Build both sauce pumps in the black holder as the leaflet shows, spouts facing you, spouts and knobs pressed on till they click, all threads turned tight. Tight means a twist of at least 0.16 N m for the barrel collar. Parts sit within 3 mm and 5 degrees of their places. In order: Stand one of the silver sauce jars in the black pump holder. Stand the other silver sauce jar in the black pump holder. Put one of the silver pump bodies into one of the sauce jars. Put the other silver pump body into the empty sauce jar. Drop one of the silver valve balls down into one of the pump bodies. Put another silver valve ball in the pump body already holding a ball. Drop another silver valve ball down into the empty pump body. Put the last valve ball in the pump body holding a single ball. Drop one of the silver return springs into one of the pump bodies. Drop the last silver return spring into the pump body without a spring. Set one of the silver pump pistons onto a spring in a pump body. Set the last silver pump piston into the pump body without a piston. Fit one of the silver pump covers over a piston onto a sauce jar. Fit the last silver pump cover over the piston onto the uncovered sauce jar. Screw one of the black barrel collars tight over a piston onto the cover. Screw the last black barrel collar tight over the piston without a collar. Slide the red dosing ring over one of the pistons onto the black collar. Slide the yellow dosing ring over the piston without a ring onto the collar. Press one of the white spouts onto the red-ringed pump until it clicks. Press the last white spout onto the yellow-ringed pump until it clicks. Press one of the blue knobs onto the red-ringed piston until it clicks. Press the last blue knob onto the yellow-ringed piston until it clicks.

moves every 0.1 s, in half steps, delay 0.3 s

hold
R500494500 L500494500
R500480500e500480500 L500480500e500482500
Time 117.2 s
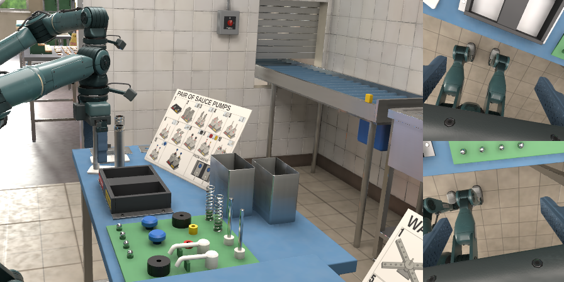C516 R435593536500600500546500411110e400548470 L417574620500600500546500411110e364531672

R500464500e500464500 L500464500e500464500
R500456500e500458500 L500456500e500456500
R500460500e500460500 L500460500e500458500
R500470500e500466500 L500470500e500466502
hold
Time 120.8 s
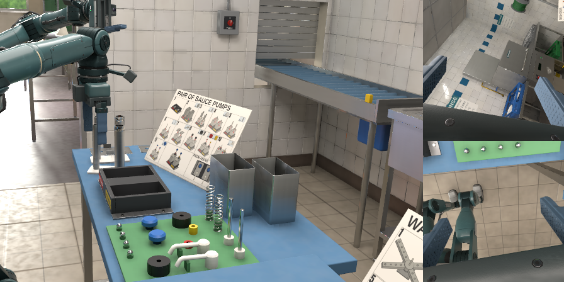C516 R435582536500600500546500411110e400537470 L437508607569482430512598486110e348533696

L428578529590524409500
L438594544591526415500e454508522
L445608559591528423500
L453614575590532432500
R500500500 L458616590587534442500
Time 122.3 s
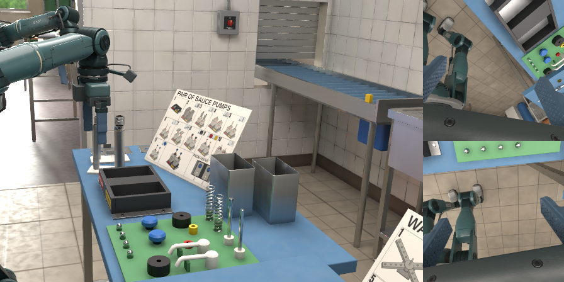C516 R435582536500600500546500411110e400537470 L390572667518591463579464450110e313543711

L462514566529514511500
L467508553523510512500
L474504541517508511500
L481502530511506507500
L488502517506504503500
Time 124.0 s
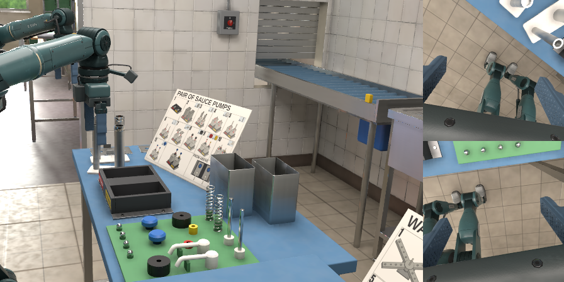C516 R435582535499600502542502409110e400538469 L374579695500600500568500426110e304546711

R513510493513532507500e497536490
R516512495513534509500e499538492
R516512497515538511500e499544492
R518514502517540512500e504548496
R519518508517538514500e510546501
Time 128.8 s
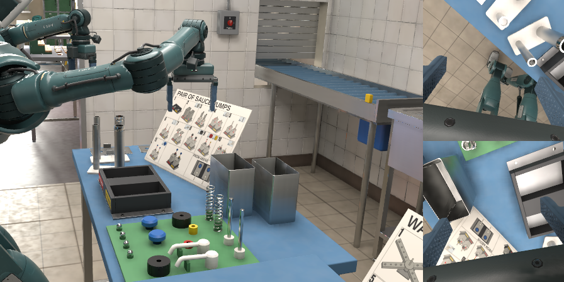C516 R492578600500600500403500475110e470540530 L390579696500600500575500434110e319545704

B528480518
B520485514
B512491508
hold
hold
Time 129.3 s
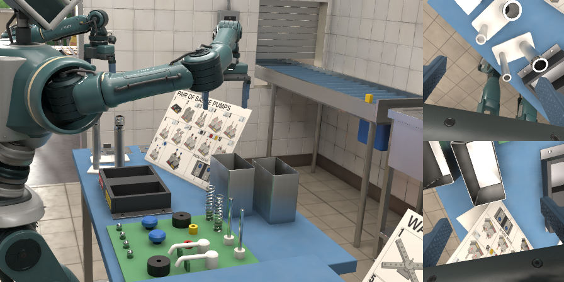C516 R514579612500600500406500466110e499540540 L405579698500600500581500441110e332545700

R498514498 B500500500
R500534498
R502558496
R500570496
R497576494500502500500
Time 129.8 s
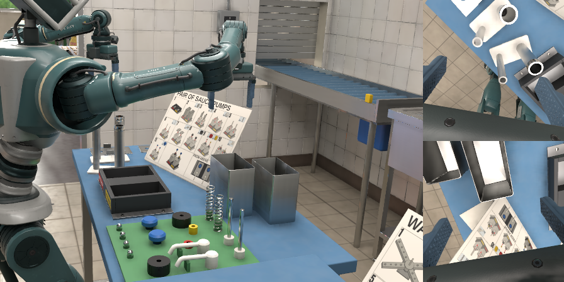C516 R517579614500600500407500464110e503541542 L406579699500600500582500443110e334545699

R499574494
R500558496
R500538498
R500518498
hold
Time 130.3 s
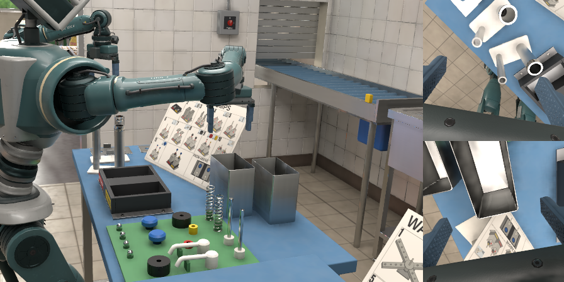C516 R517598613500600500406500465110e505549539 L407579699500600500582500443110e334545699

R500500500
hold
R500502500
R501516492
R503530484500498500500
R504540478
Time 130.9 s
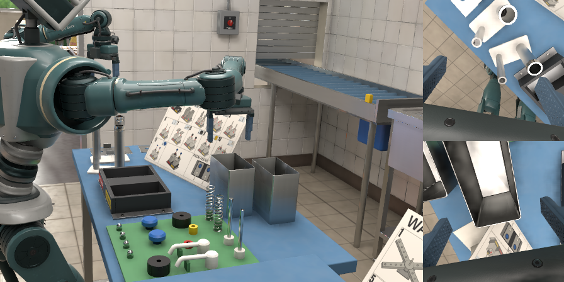C516 R517603612500600500406500465110e505551538 L407579699500600500582500443110e334545699

R506544475500496500500
R504542480
R503542486
R501542494
R502540498
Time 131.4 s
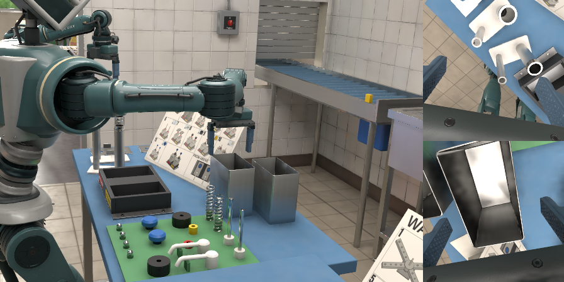C516 R518612607500600500407500463110e505555534 L407579699500600500582500443110e334545699

R502534500
R500530502
R500518500e500502500
R500506500e500494498
hold
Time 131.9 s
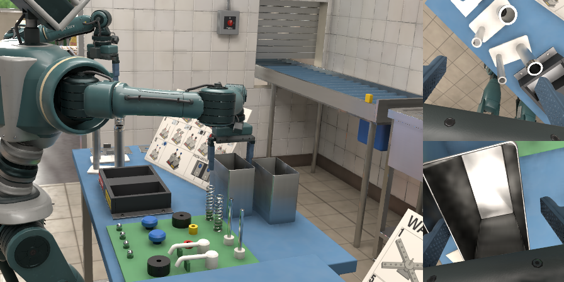C516 R518623606500600500407500463110e505560532 L407579699500600500582500443110e334545699

R498500500500500498463
R500500500
R500500500500500500500
R500500500
hold
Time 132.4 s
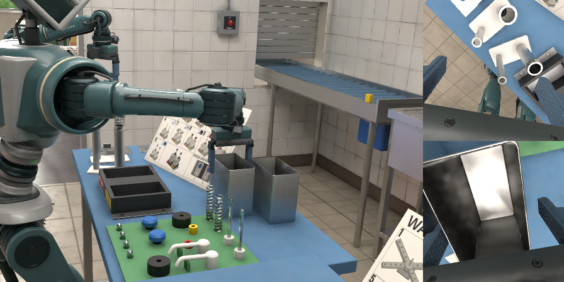C516 R518625606501600500407501463101e505560532 L407579699500600500582500443110e334545699

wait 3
R500482500
R498462500500498500500
R488434505502494500500
R475416510500486500500
R454416520500470500500
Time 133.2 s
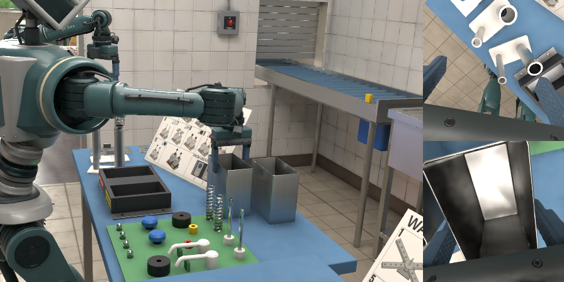C516 R518624606500600500407500463085e505559532 L407579699500600500582500443110e334545699

R428430531500456500500
R411452536500446500500
R403470541502440500500
R399486541500438500500e497486551
R400494543500436500500e495490557
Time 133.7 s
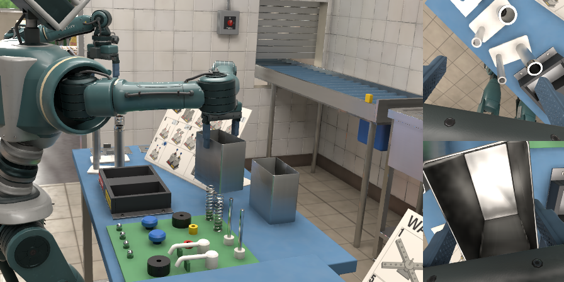C516 R508605610500600500418500443085e505552535 L407579699500600500582500443110e334545699

R400502543500436500500e492496565
R399508541500438500500e488500569
R399512541500438500500e485506574
R399516541500438500500e479506578
R403518539500440500500e473506579
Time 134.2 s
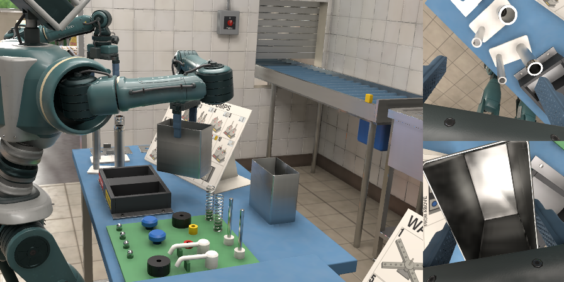C516 R481602621501600500464500407085e504549550 L407579699500600500582500443110e335545699

R411516536500444502500e470508573
R430512528500456502500e475504555
R453508518500472500500e480504540
R479504508500486500500e490502519
R494498503
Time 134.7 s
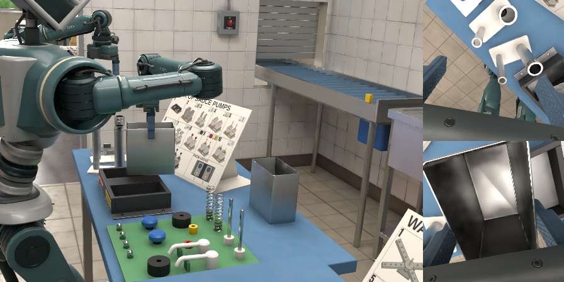C516 R454607632500600500522500402085e498551570 L407579699500600500582500443110e334545699

hold
hold
R486494503505500506500
R473492509509500511500
R467492509511500513500
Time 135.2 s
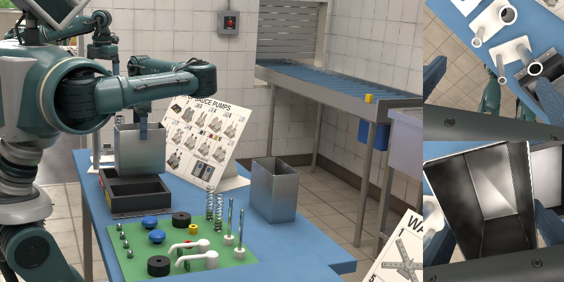C516 R448608635500600500535500406085e495552576 L407579699500600500582500443110e335546699

R467494509511500513500
R478504506507500509500
R490514501504500504500
R502512502
R510504501
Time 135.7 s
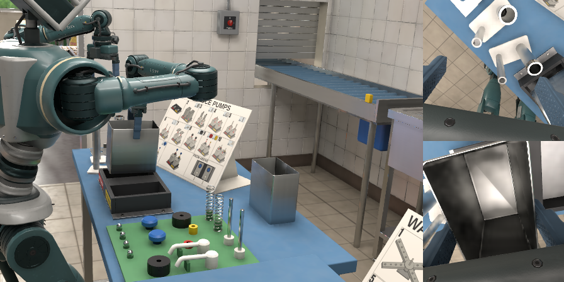C516 R441607637491599508534511407085e496554575 L407579699500600500582500443110e334546699

R512500499498500500500
R508500497498500498500
R498502504495502492500
R491504511491502485500
R487508511488500483500
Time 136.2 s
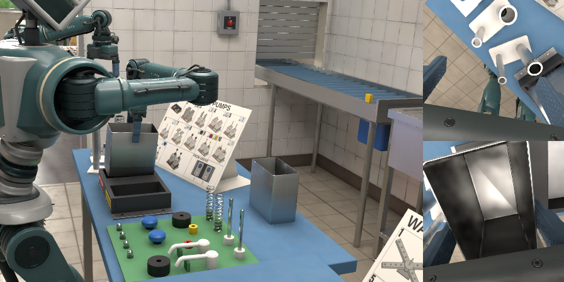C516 R441610637489599509534512407085e496556574 L407579699500600500582500443110e334546699

R487510511491500485500
R491510507495500490500
R492508505498500496500
R494504503
R496500500
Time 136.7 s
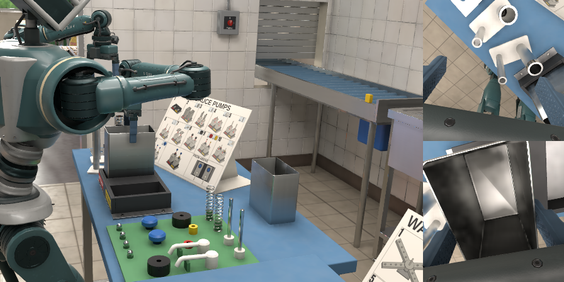C516 R439612639499600501535502406085e491554583 L407579699500600500582500443110e335546699

hold
hold
R500514500
R500530500
R500534498
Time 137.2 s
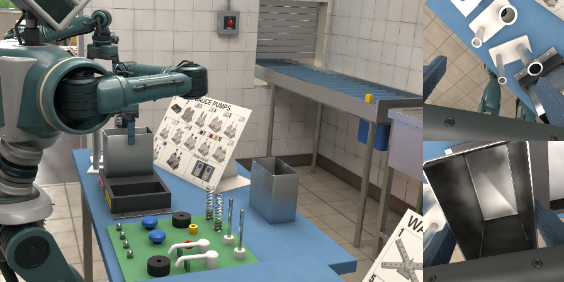C516 R438614640500600500535500406085e489555585 L407579699500600500582500443110e335546699

R500530498
R500522500
R500514500
hold
R500502500
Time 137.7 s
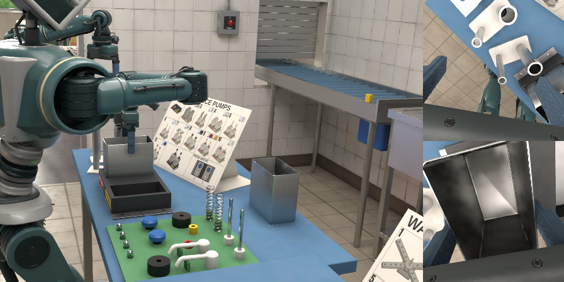C516 R438622640500600500535500406085e489559585 L407579699500600500582500443110e335546699

hold
hold
R500498500
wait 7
R500500500500500500516
hold
hold
hold
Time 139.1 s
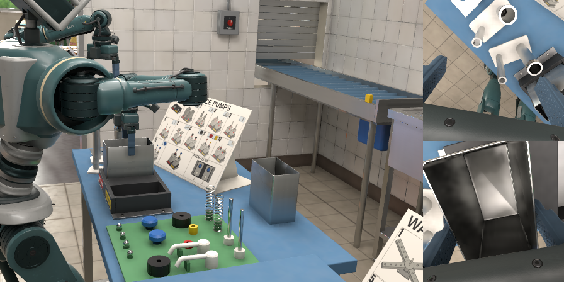C516 R438623640500600500535500406085e489560585 L407579699500600500582500443110e334546699

R500496500
R500480500
R500462498
R500446498
R504434498500502500500
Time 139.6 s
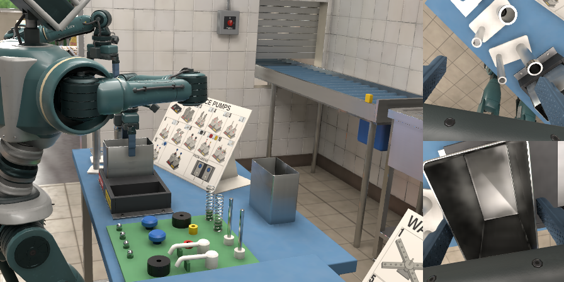C516 R438623640500600500535500406101e489559585 L407579699500600500582500443110e334546699

R525440492500510500500
R551452485500520500509
R576468477500532500500
R594478471498540500500
R602484469500542500500
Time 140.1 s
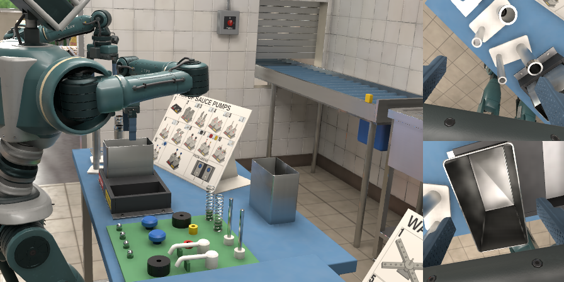C516 R440608639500600501531500405101e491552582 L406579699500600500582500443110e334546699

R604488468500542500500
R604492468500540500500
R604496468500542500500
R602498469500542500500
R602498469498542500500
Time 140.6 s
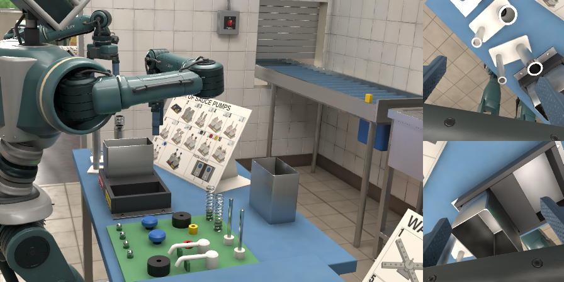C516 R465602631500600500496500400110e500550564 L407579699500600500582500443110e334546699

R602500469498542500500
R604502468500542498500
R604502468500542498500e504498459
R602502469500542500500e501494470
R602502469500542500500e502502478
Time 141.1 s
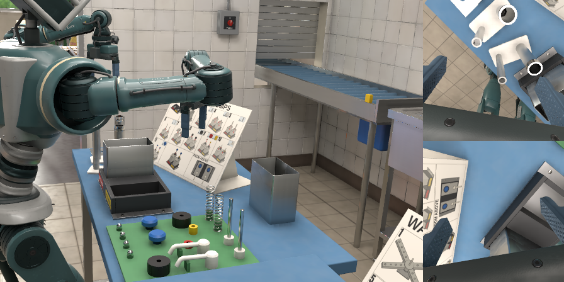C516 R493601623499600500457500410110e504551548 L407579699500600500582500443110e334546699

R602502471500540498500e501504484
R604502468500542498500
R602504469500542500500
R598504471500540500500
R588504474500536498500
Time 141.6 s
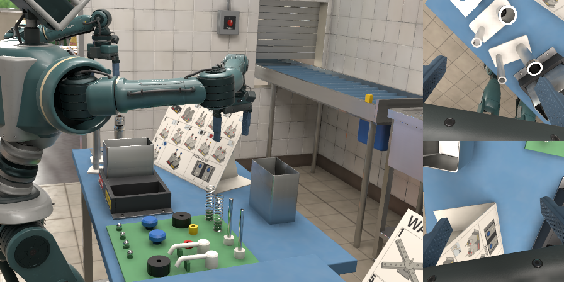C516 R522602615500600500425500433110e505551541 L407578699500600500582500443110e334545699

R566504480500528498500
R545502486500518498500
R522500494500508498500
R506500499
R500500502
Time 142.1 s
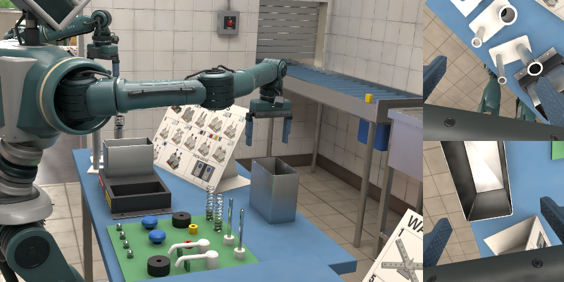C516 R546603607499600500407499464110e505552544 L407579699500600500582500443110e335546699

hold
hold
R500502498
R503514492
R507530483
R508540479
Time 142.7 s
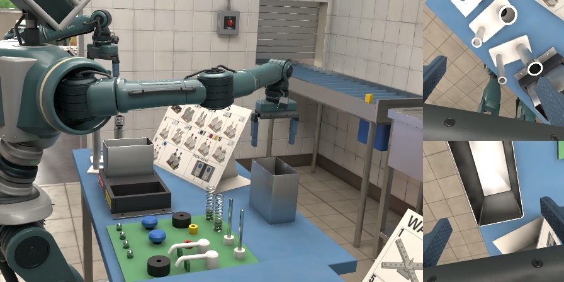C516 R549603606500600500406500467110e505552546 L407579699500600500582500443110e335546699

R508544477
R506544479
R505542486
R503540492
R502538498
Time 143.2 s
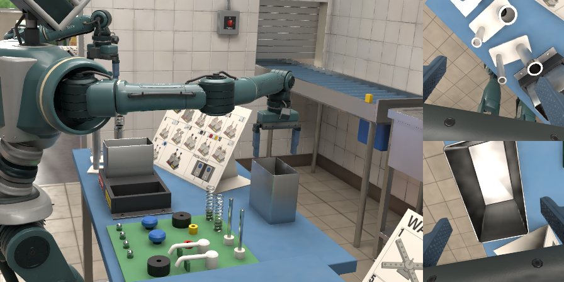C516 R551611602500600500406500467110e505556542 L407579699500600500582500443110e335546699

R500536500
R498532500
R500518500
hold
hold
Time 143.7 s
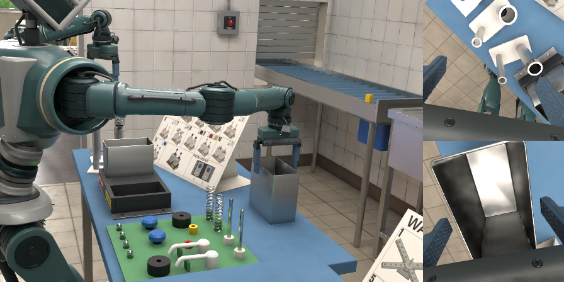C516 R551622600500600500406500467110e505561541 L407579699500600500582500443110e335546699

R500500500500500500463
R500500500
hold
hold
hold
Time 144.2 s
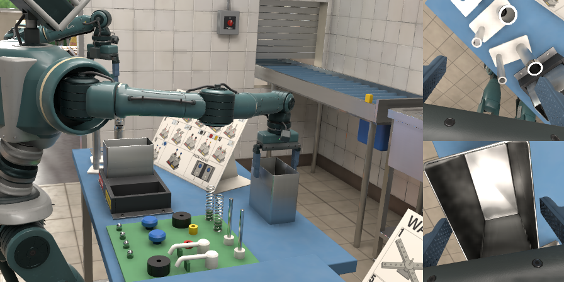C516 R551625600500600500406500467105e505562541 L407579699500600500582500443110e335546699

hold
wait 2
R500484500
R496464500500498500500
R482442502502490500500
R460430502502480500500
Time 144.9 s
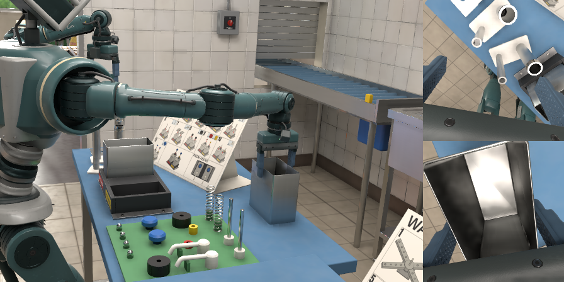C516 R551624600500600500406500467085e505562541 L407579699500600500582500443110e335546699

R434434502500468500500
R414450504500456500500
R402466505500448500500
R398478505500446500500e497488470
R394486504500446502500e496486474
